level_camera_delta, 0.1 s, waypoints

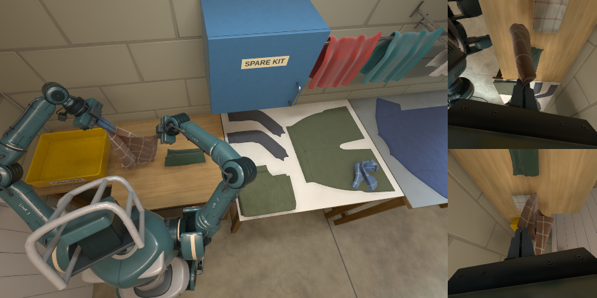R -270 763 492, -59 78 22, 6 31 -95, 2. L -439 675 468, 43 90 -1, 7 -2 100, 2. Base. Camera 1080, 2 87 49, 100 -2 0

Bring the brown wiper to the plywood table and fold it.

R524478499491503479498 L512509500499495489498 B500500500
